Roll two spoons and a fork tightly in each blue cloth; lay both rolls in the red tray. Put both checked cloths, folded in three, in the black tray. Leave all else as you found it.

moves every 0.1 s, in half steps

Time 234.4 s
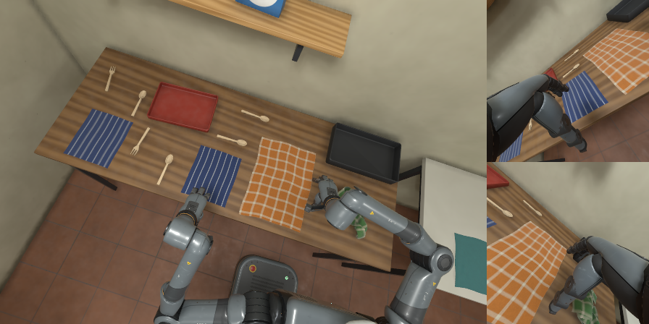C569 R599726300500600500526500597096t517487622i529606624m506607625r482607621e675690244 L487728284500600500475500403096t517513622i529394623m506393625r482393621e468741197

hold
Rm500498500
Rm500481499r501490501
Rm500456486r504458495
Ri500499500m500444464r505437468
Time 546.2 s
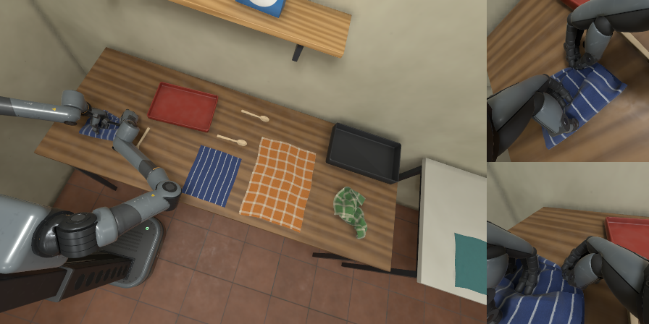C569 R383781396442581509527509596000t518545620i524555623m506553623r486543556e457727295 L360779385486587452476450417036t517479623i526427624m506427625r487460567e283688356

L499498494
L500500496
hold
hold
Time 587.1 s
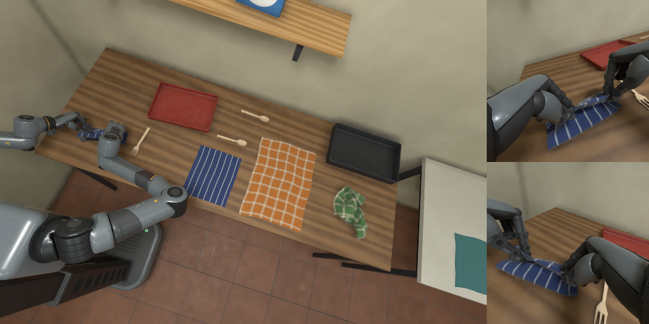C569 R379769373458591508519500598000t516540624i524550625m506548625r486543556e465718288 L352768379542591492473504404000t516462625i524449625m506452625r486457556e246694327

R504500510 L504498510 B496500500
R501500506 L503502508 B497500500
hold
hold
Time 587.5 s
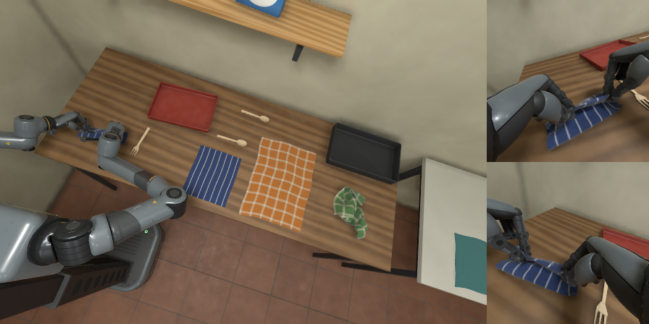C569 R379769373459591508519500598000t516540624i524550625m506548625r486543556e465717287 L352768379542591492473504404000t516462625i524449625m506452625r486457556e247694327

hold
hold
R501500497502500499500 L501500497502500499500
R499500491504500500500 L499500494504500500500
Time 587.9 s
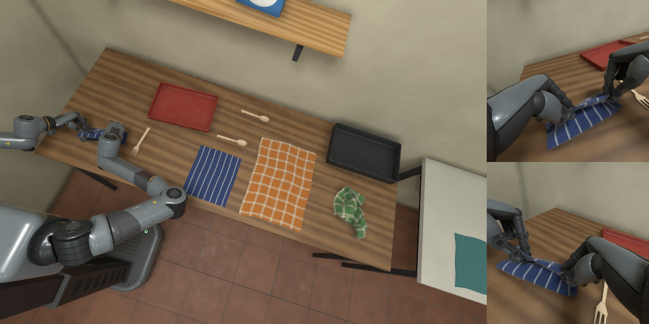C569 R379769373459591508519500598000t516540624i524550625m506548625r486543556e465718287 L352768379542591492473504404000t516462625i524449625m506452625r486457556e246695326

R497500488507500500500 L498500489506500499500
R498498485509500499500 L498500485509500499500
R497498483511500498500 L498500485511500498500
R498500482511500498500 L498500485511500498500
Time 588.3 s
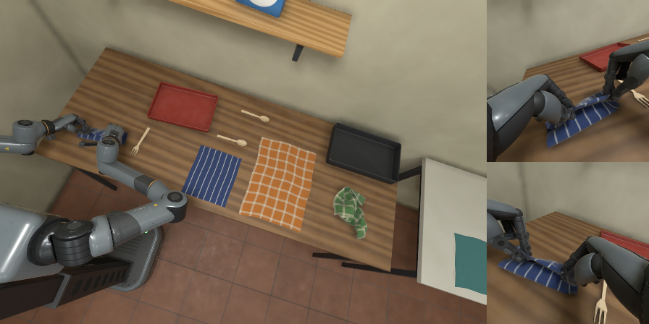C569 R379769370460590514519493598000t516540624i524550625m506548625r486543556e465720284 L351768376543590498473511404000t516462625i524450625m506452625r486457556e245697324

R497500483511500498500 L496500486510500496500
R497500483510500496500 L497500488510500496500
R497500483510500496500 L498502485511498498500
R498500485509500499500 L498500485511498498500
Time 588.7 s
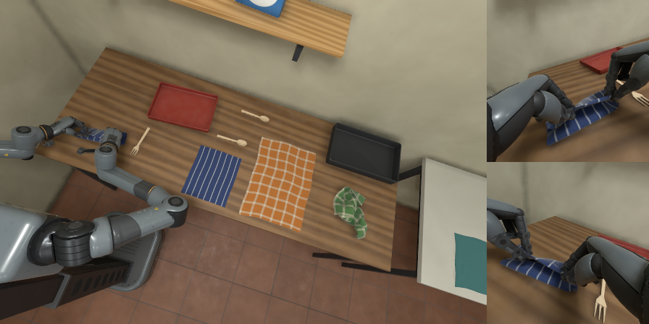C569 R378769367461590520519486597000t516540624i524550625m506548625r486543556e466723280 L351768374544590504474517405000t516462625i524450625m506452625r486457556e243700320

R498500485509500499500 L497500488508500497500
R499498487507500500500 L499500491506500499500
R499500491504500500500 L499500494504500500500
R500500496504500500500 L500502496504500500500
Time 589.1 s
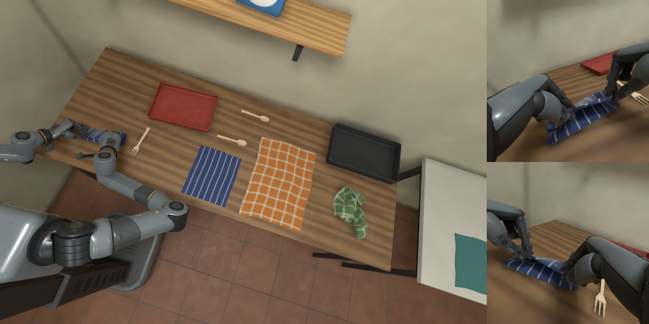C569 R378768364462589526519480596000t516540624i524550625m506548625r486543556e466725277 L351768371545589510474523406000t516462625i524450625m506452625r486457556e242702318

L499500498
hold
hold
hold
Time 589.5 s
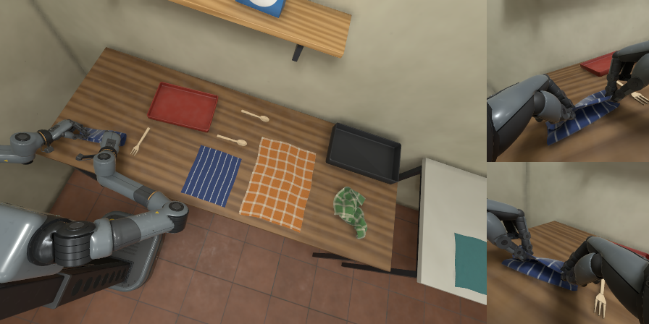C569 R377769364462588527519479596000t516540624i524550625m506548625r486543556e466725276 L350768371545589511474525407000t516462625i524450625m506452625r486457556e242703317

R501498497 L501500497
R499498494502500499500 L499498494502500499500
R499496491506500499500 L498496489506500499500
R498494489506500499500e503500493 L499494487506500499500
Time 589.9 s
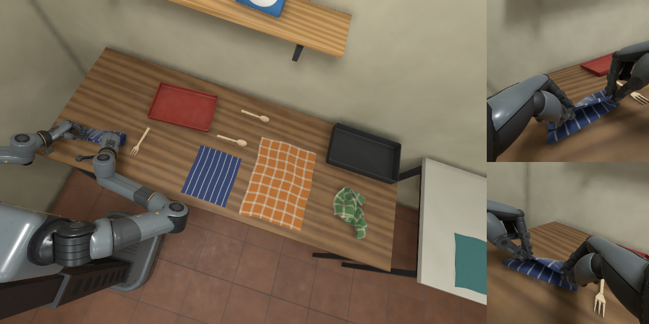C569 R377768363462588528519477596000t516540624i524550625m506548625r486543556e466726275 L350768370545588513474526407000t516462625i524450625m506452625r486457556e241703316

R498492489506500499500e503498493 L499494487506500499500
R498494489506500499500e502502492 L497496488506500499500
R498496489506500499500 L497496488506500499500
R498494489506500499500 L499494487506500499500
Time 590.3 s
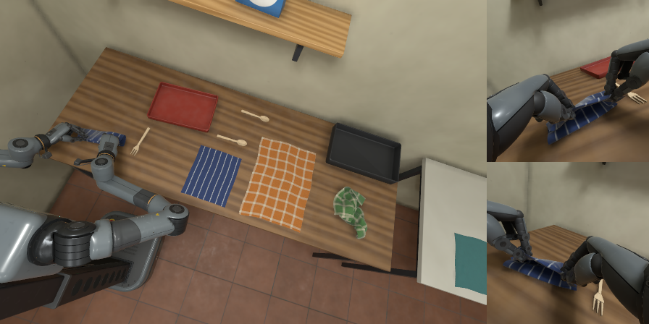C569 R377767361463587532518473594000t516540624i524550625m506548625r486543556e466726273 L350767367546587516475531408000t516462625i524450625m506452625r486457556e240704314

R500492488509500499500 L499494487508500497500
R500494488509500499500 L499496487506500499500
R499496491 L500496488506500499500
R499496494504500500500 L499496491
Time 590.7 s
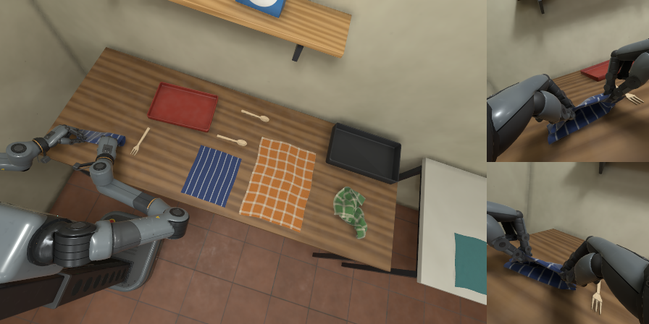C569 R377765358464586537518468593000t516540624i524550625m506548625r486543556e466727271 L350765365547586521475536410000t516462625i524450625m506452625r486457556e239705312

R500496496 L499498494504500500500
R500498496502500499500 L498498497
R501500497502500499500
hold
